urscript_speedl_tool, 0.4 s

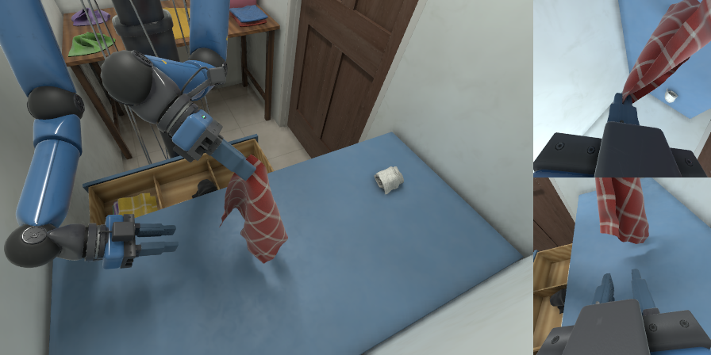R -199 541 241, 82 49 28, 32 0 -95, 30. L -28 351 285, 76 57 -31, -5 53 84, 2. Base. Camera 1444, 2 79 61, 100 -2 0

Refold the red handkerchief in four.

speedl(in_tool([0.010, -0.004, 0.009, 0.06, 0.15, 0.07]), a=5) # right
rq_move(174) # right
speedl(in_tool([0.008, -0.006, 0.002, 0.20, 0.16, 0.20]), a=5) # left
rq_move(255) # left
set_base([0.000, 0.000, 0.000])
